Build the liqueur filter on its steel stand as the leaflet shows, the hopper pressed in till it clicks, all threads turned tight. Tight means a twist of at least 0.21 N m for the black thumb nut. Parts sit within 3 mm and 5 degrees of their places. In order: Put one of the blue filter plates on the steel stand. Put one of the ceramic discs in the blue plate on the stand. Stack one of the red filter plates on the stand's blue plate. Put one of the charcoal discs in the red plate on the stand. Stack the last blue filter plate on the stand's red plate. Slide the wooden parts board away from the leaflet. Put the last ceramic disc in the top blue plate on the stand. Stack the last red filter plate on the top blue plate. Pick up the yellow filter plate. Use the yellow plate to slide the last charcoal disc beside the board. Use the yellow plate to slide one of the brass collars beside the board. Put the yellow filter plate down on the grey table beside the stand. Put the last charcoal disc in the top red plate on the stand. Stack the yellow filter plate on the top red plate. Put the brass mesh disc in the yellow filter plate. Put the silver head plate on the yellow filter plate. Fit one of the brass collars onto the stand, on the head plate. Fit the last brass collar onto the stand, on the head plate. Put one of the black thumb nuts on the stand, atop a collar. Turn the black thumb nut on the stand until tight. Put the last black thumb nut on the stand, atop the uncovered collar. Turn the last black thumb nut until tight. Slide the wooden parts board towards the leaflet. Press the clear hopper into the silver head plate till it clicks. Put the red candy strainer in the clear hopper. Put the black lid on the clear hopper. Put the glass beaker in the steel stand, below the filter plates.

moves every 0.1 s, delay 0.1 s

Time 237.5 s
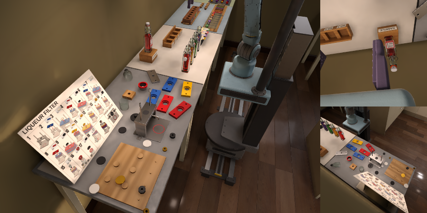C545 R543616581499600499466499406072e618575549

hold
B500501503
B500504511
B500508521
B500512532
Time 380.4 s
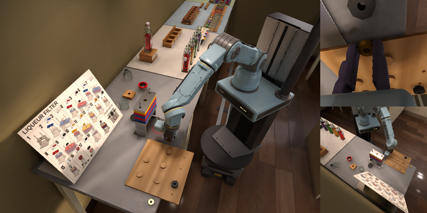C545 R513703401500600500593500464020e565606443

R491450516
R488453520
R484455526
R483461530
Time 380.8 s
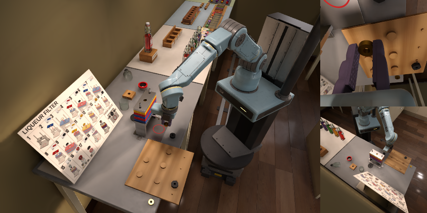C545 R509681408500600500593500465020e569595450

R481464533
R479467535
R478469537
R478472538
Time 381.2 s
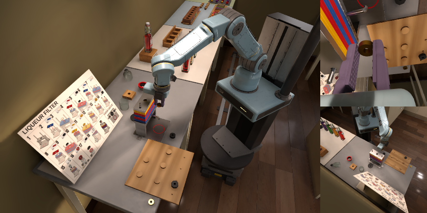C545 R500665422500600500594500465020e568589460

R479475538
R483486530
R488497520
R494502509
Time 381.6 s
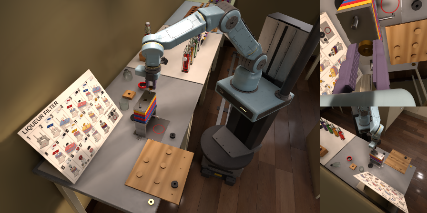C545 R492655436500600500594500465020e565587468

hold
hold
hold
R500500500
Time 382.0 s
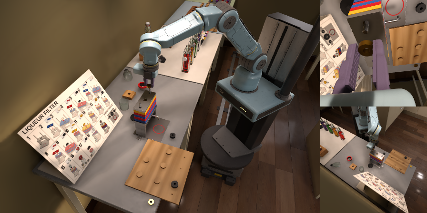C545 R490655439500600500594500465020e564588469

R501502502
R501507505
R501511505499501501500
R501513504
R501512502
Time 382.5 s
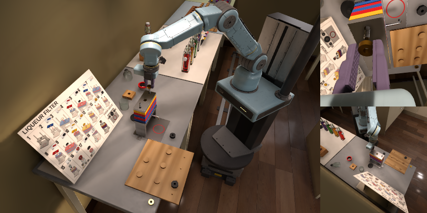C545 R490658441499600499593500464020e564587470

R500509501
R500508501
hold
hold
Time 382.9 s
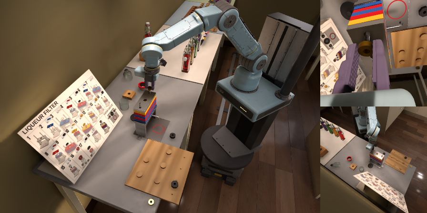C545 R490661441498600499593501464020e564587470

R500506501
hold
R500504501
R500500501
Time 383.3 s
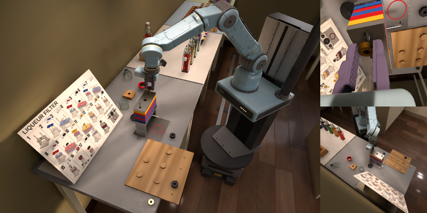C545 R490661441498600499593501464020e564587470

R500496501
R500492500
R500493500
R500496500
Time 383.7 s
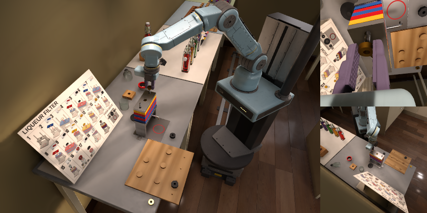C545 R490660441499600499593501464020e564587471

hold
hold
hold
R500501500498499501500
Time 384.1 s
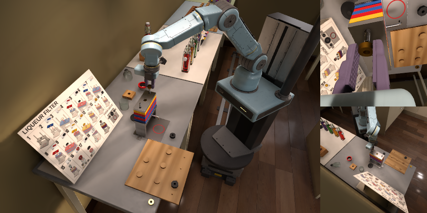C545 R490658441499600499593501464020e564587471

R500503500495500502500
R500504501491500504500
R500504501488500505500
R500505501490500504500
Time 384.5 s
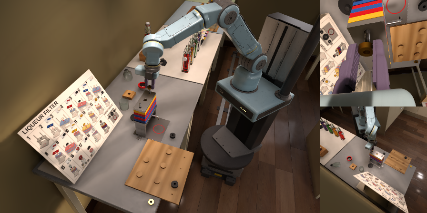C545 R490660441495599489593501464020e565585473

R500505500494500502500
R500506499497500501500
R500506500
R500504500
